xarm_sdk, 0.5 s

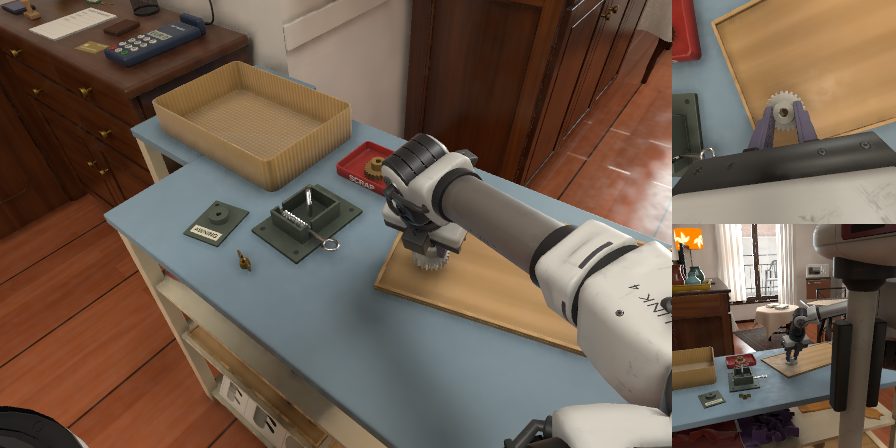R 763 129 56, 39 10 -92, 23 -97 -1, 27. Base. Camera 340 -130 576, 48 54 -70, 72 -70 -5
arm.set_servo_cartesian([762.6, 128.9, 56.4, -179.3, -23.6, 13.0])
arm.set_gripper_position(205)
base.move(0.0, 0.0, 0.0)

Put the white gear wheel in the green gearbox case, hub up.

arm.set_servo_cartesian([742.6, 215.0, 120.3, -179.3, -23.6, 22.1])
arm.set_gripper_position(2)
base.move(-0.1, -0.1, 0.0)
